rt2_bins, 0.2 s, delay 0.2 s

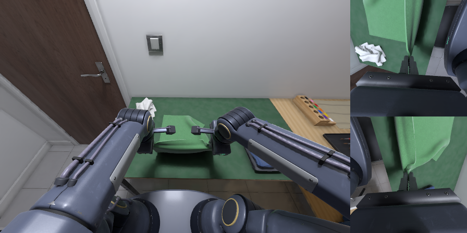R 308 -150 997, 28 0 -96, 96 -2 28, 4. L 312 98 998, 29 -1 -96, -96 1 -29, 3. Base. Head 0 49. Camera 48 -1 1462, 66 0 -75, 0 -100 0

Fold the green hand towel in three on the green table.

0 115 129 115 127 140 128 251 115 128 115 128 140 128 253 128 128 128 128 128
